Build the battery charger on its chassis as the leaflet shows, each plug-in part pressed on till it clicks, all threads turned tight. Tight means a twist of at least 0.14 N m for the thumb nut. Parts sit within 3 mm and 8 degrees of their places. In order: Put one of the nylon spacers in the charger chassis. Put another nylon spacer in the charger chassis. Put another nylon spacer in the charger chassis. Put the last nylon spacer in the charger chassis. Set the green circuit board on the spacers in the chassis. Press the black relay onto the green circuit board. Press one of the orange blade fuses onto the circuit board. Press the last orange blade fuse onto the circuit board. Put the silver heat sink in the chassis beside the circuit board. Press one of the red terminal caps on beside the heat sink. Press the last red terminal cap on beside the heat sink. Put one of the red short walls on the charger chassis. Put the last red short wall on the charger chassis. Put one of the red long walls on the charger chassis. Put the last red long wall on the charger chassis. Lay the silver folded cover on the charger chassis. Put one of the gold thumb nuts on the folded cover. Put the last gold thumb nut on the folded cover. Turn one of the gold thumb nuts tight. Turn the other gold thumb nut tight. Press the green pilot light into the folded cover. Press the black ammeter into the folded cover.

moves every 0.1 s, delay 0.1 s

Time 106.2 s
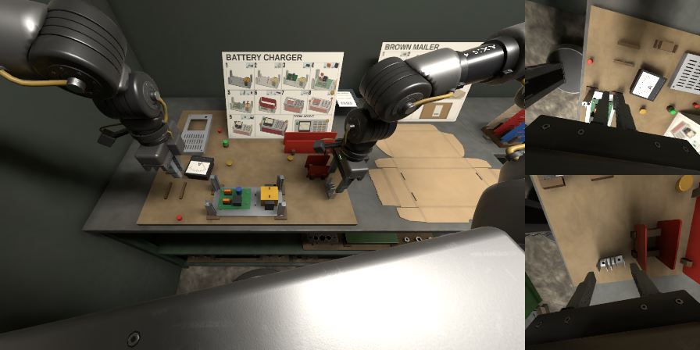C554 R557620325500600500491500600062e612527326 L445599319500600500501500600013e392508296 E489555

R499522499e495514507
R500518499e496511505
R500514499
R500509500
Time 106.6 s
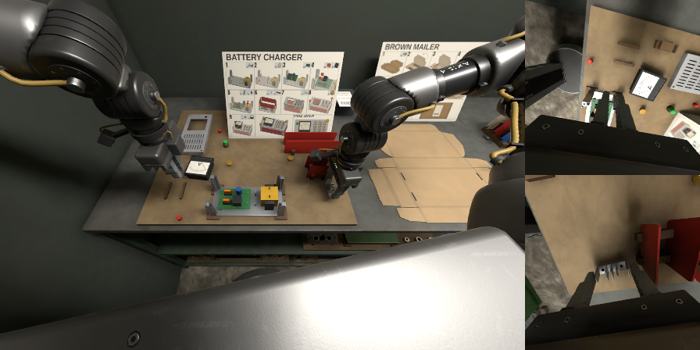C554 R556628324501600500492500600062e610532328 L445599319500600500501500600013e392508295 E489555

hold
R500501500
hold
R500500499500500500460
R500500499500500500460
R500500500500500500460
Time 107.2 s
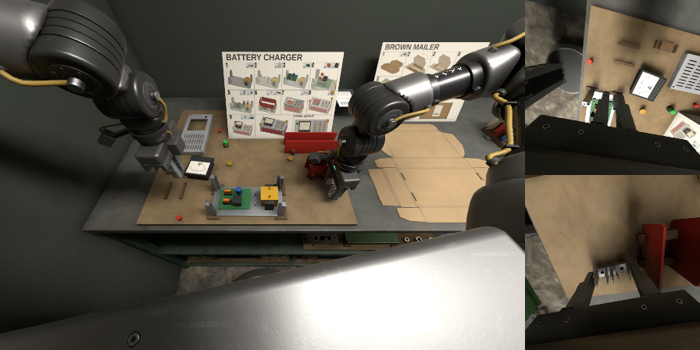C554 R556629324500600500492500600062e610533329 L445599319500600500501500600013e392508296 E489555

hold
R500500500
hold
hold
R500500500500500500490
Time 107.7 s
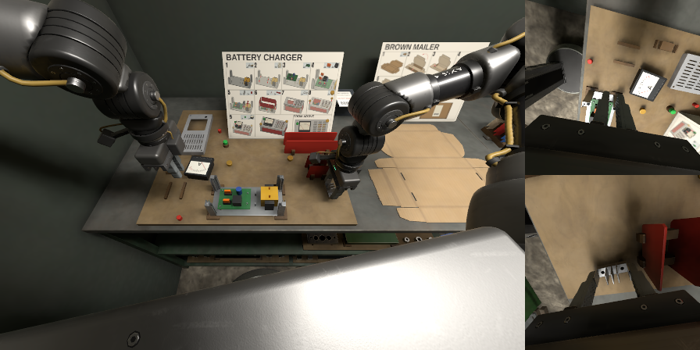C554 R556629324500600500492500600055e610533329 L445599319500600500501500600013e392508296 E489555

R500491500500500500490
R500473500500500500490
R498457499
R494448499e501461486
